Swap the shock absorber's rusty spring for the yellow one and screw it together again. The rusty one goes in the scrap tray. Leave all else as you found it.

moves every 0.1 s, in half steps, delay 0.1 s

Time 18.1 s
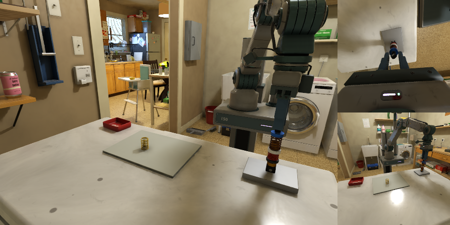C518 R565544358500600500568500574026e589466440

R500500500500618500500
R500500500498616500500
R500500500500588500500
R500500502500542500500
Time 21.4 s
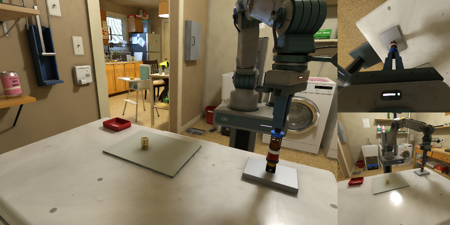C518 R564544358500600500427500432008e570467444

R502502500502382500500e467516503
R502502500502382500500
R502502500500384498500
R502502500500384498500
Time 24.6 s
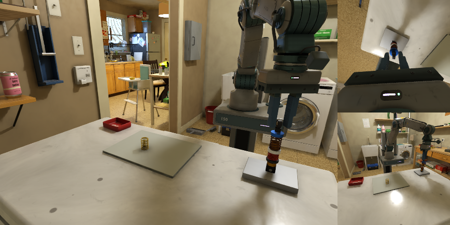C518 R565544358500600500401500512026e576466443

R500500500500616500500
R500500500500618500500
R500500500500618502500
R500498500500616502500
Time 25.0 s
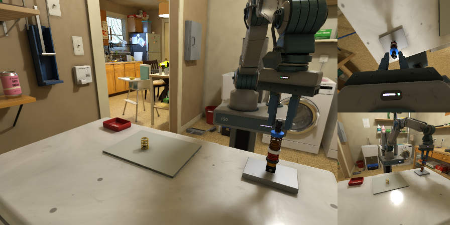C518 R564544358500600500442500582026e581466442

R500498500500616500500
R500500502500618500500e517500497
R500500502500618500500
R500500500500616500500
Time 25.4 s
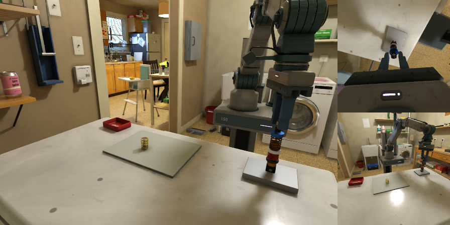C518 R565544358500600500522500598026e586466441

R500500500500616502500
R500500500500618502500
R500500500500618500500
R498500500500616500500
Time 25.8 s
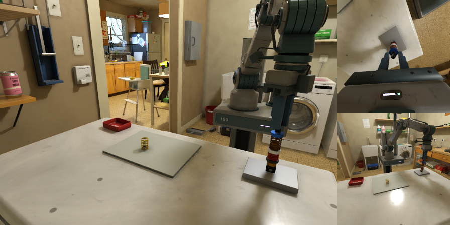C518 R565544358500600500587500549026e591466439

R498500500500586500500
R500500500500542502500
R500500502
hold
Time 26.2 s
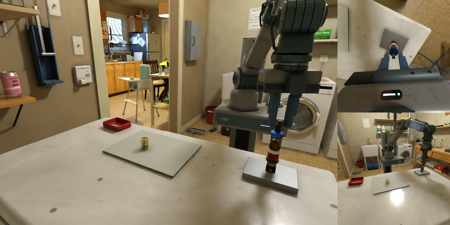C518 R564544358500600500600500491026e595467438

R500498500500500500474
hold
R500500500
hold
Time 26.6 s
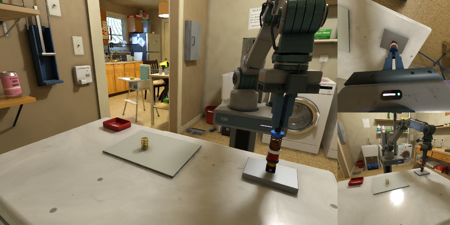C518 R564544358500600500600500490008e595467438

hold
R502500500500470500500
R502500500500426500500
R500502500500394498500
R500502500500384498500
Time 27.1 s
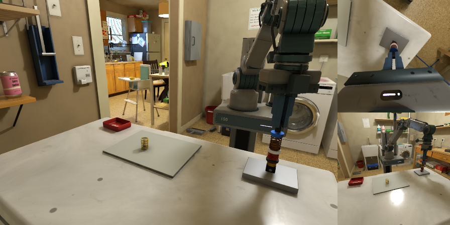C518 R564544358499600500599501513008e593467439

R500502500500382498500
R500502500500384500500
R500502500500384500500
R500502500500384498500
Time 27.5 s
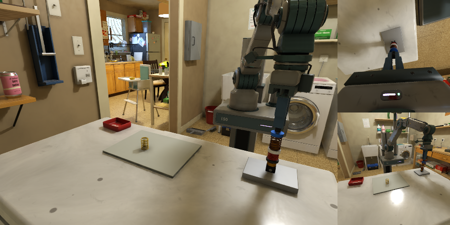C518 R564544358499600500557500582008e589466440

R500502500500382498500
R500502500500382500500
R500502500500384500500
R500502500502384500500
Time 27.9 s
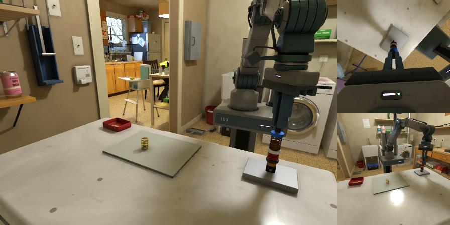C518 R564544358500600500477500597008e584465442

R500502500502384500500
R500502500502382498500
R500502500502382498500
R500502500500384500500e467506505
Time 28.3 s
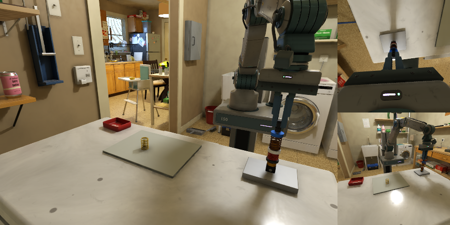C518 R564544358500600500412500548008e579466443

R500502498500384500500
R500502498500384500500
R502502498500382500500
R502502498502382500500
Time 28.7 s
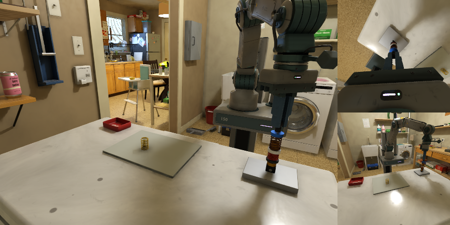C518 R564544358500600500405500467008e573467444

R502502500502384500500
R502502500500384500500
R502502500500384498500
R502502500500382498500
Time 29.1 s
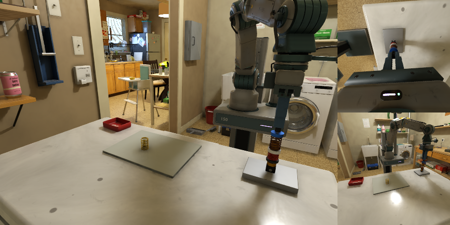C518 R564544358499600500461500408008e567468445

R502502500500382500500
R502502500500384500500
R502502500502384500500
R502502500502384500500
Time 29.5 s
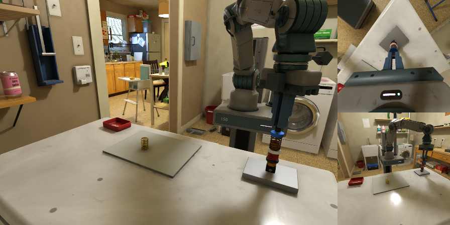C518 R564544358500600500542500409008e562471445

R502502500502390498500
R502502500500404498500e472518500
R502502500500424498500
R502502500500446500518
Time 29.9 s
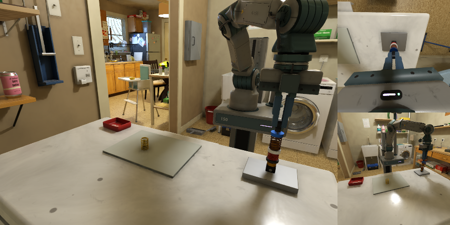C518 R564544358500600500593500464008e557474445

R502502500500468500500
hold
hold
hold
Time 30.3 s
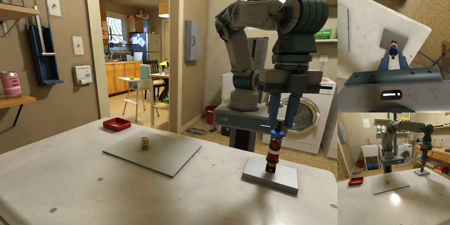C518 R565544358500600500600500491026e555475445

R500500500500528500500
R500500500500570500500
R500498500500600500500
R500498500500608500500
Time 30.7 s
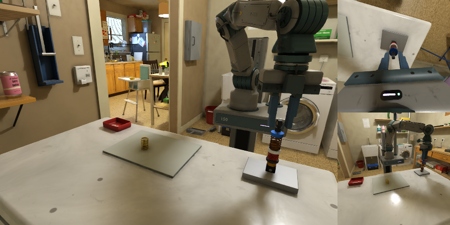C518 R565544358500600500595500469026e557474445

R500498500500610500500
R500500500500610500500
R500498500500610500500
R500500502500610500500
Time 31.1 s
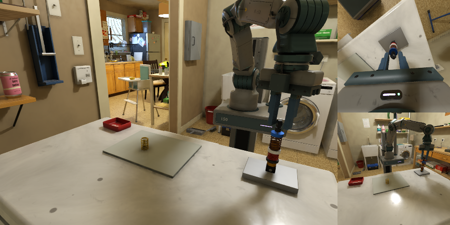C518 R565544358500600500545500411026e562471445

R498498502500610500500
R500500500500608500500e518492499
R500500500500608500500
R500500500500610500500
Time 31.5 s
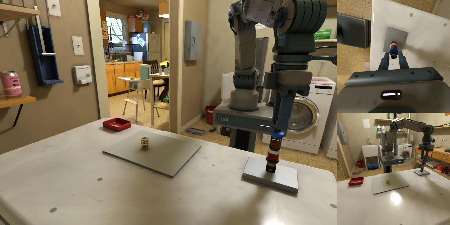C518 R564544358500600500469500405026e567469444

R500498500500610502500
R500500500500610502500
R500500500500610500500
R500500502500610500500
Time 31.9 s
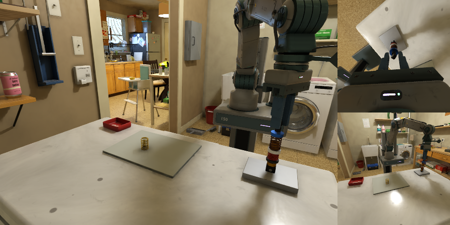C518 R564544358499600500411500455026e572467444

R500500500500582500500
R500500500500540500500
hold
hold
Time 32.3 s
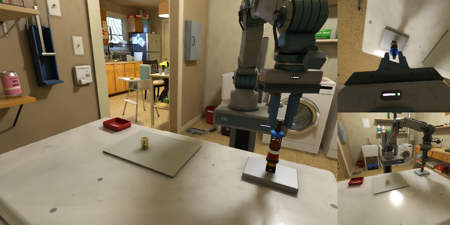C518 R564544358500600500400500510026e576466443

R500500500500498500474
hold
hold
hold
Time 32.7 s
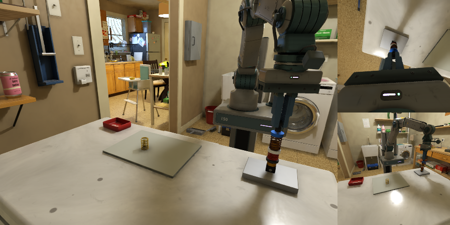C518 R564544358500600500400500510008e576466443

hold
R502500502500472500500
R502500502500430500500
R502500500500400500500
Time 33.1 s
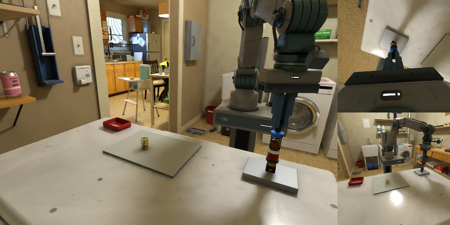C518 R564544358500600500400500496008e575466443

R500500500500390500500
R500500500500388498500
R500500502502388500500
R500500500500388500500e469512505
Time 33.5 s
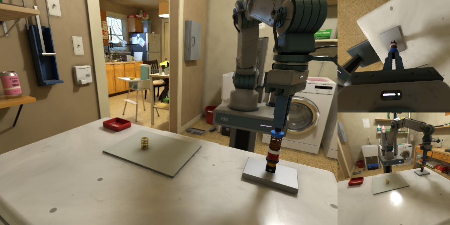C518 R564544358500600500432500427008e571467444

R500498500500388500500
R500496500500396500500
R500496500500406500500
R500498500500426500500
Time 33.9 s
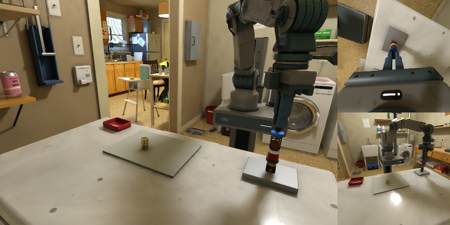C518 R564543358500600500501500400008e565470445

R500500500500446500500
R500500500500468500500
hold
hold
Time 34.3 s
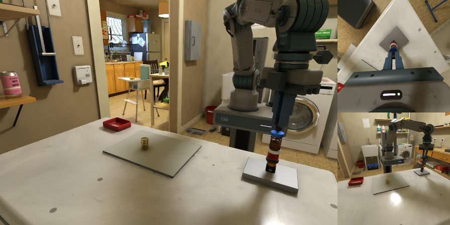C518 R564543358500600500535500406008e563471445

hold
R500488500
R498476502500504500500
R486470510500516500500
R471474520500534500500
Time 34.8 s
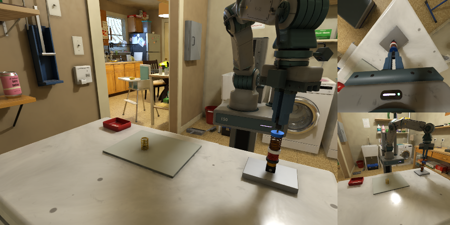C518 R564541358500600500534500406008e563470446

R448482533500558500500
R433492540500576500500
R424508547500586500500
R424520547500590500500
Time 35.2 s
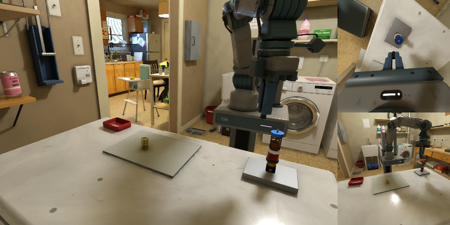C518 R555537364500600500497500400008e562466451

R424530549500590500500
R424534549500590500500
R422538549500590500500
R422540547500590500500
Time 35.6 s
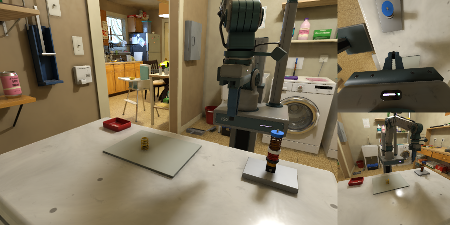C518 R539543373500600500437500422008e560463456

R424544547500590500500
R424548547500588500500
R430558544500580500500
R442570538500568500500
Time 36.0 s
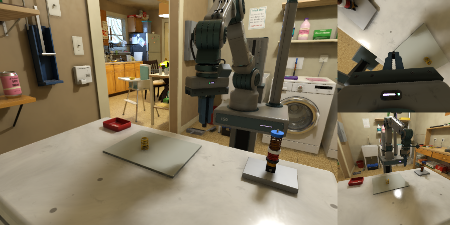C518 R523552383500600500403500475008e557463458

R464576523502542500500e473524490
R484574510502520500500
R496558501
R500538500
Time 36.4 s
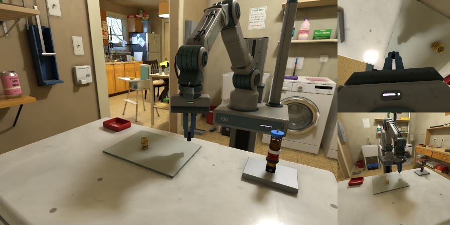C518 R514567388500600501400500509008e552468456

R502518500
hold
R500500500
hold
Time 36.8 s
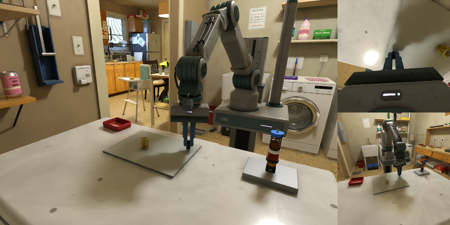C518 R514572388500600501400500509008e551470455

hold
R500502500
R500504500
R500508500
R500510500
R500510500
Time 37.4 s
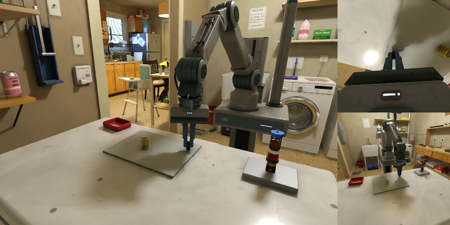C518 R514573388500600501400500509008e551470455

R500510500
R500500500
hold
hold
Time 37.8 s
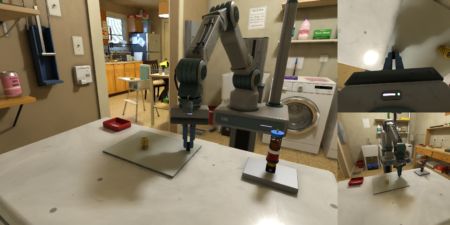C518 R514574388500600500400500509008e551471454

hold
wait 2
R500500500498500500522
hold
hold
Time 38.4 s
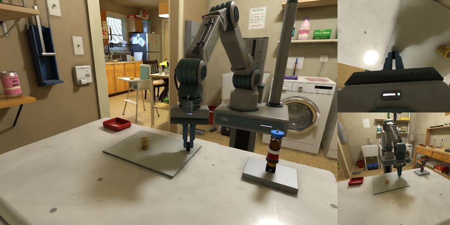C518 R514574388500600500400500509009e551470455

hold
R500494500
R500484500
R504466499
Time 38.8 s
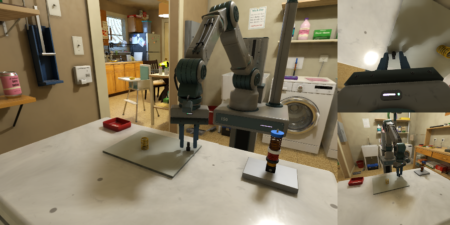C518 R514573388500600500400500509030e551470455

R511444494
R527430482500500500518
R549430469
R565436459
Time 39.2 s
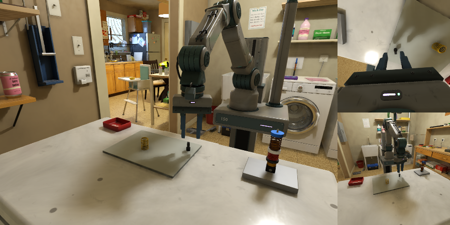C518 R517563386500600499400500509048e554466457

R574442455
R576448453
R580454452
R581456450
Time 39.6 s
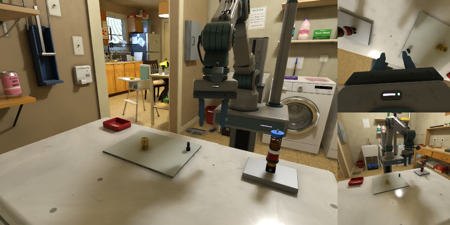C518 R531551378500600500400500509048e562463455

R583460450
R581466450
R581476450
R576488453
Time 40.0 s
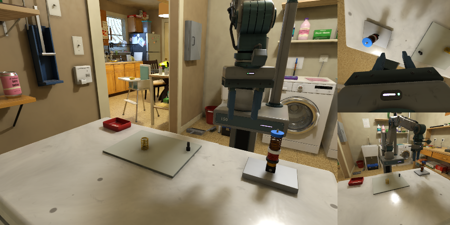C518 R548542367500600500400500510048e570463451

R570500456500500500500
R554510468
R531518481
R511516492
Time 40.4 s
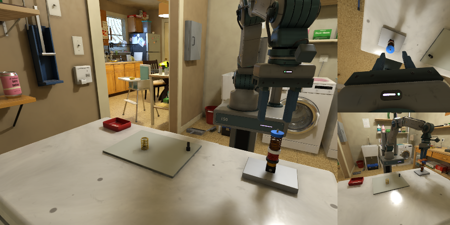C518 R563542359500600500400500509048e575465444

hold
hold
hold
R500512500
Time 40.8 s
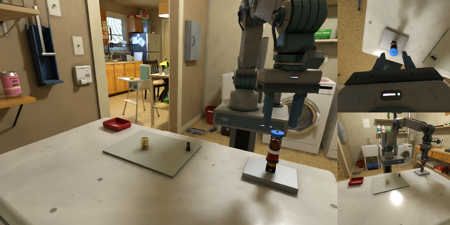C518 R564544358500600500400500510048e575466443

R500526500
R500532500
R500528502
R500518502
